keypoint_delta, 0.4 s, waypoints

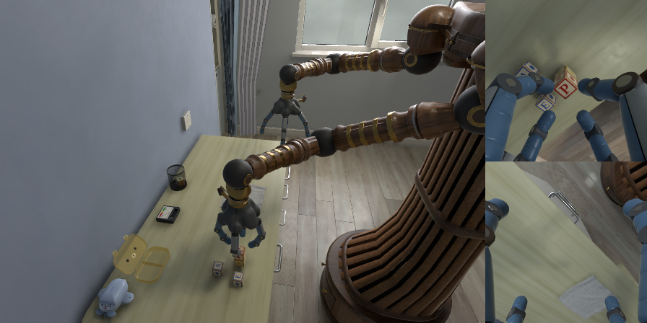R 191 649 1173, 0 100 0, -20 0 -98, 195, tips 0 -110 179, 109 0 179, 0 109 179, -109 0 179. L -22 735 590, 0 100 0, 20 0 98, 53, tips 0 36 179, 37 0 179, 0 -36 179, -36 0 179. Camera 1588, -1 57 82, 100 2 0

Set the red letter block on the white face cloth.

R500500500500500500500500500i500500500r500500500 L498552500499500496501500505t500499500i499500500m500501500r502500500
